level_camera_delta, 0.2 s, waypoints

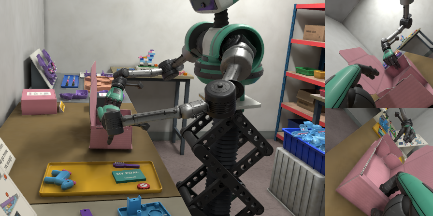R -197 452 1529, -21 96 -16, 10 -14 -98, 3, tips 14 31 123, 25 49 125, 7 49 126, -10 43 56, -22 42 51. L -163 391 1195, -23 75 62, 8 65 -76, 96, tips 15 12 123, 24 -106 124, 7 -107 125, -10 -40 66, -21 -39 59. Base. Camera 495, 2 25 97, 100 -6 0

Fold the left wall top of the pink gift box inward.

R500511503501500499497t504524491i495487494m497484491r500500500l500500500 L497540523500500500500t500500500i499500500m500500500r500501499l500500500 B500500500
